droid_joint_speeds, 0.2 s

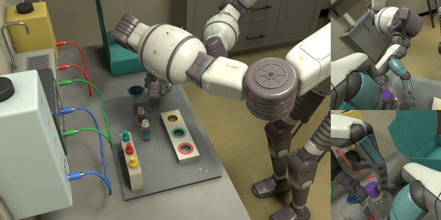R joints 33 40 -50 122 -23 -72 139, 649 -121 99, 69 46 -55, 57 -82 2, 46, tips 22 22 154, 30 89 155, 6 89 155. L joints 88 17 -78 78 106 -80 -75, 653 -117 166, 2 -1 -100, 66 75 0, 7, tips 31 -40 153, 23 -78 154, 9 -55 78. Torso joints 517. Base. Camera 890 853 901, -20 -71 -67, -96 29 -2

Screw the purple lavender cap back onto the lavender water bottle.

[0.04, 0.23, -0.01, 0.01, 0.24, 0.48, -0.12, 0.74, 0.000, 0.000, 0.000, 0.000, 0.000, 0.000, 0.000, 0.000, 0.000, 0.14, -0.51, -0.12, -0.66, 0.09, -1.16, -1.77, 1.00, -0.006, 0.001, -0.001, 0.000, 0.000, 0.000, 0.000, 0.000, 0.000, 0.000, 0.000, 0.000, 0.00]
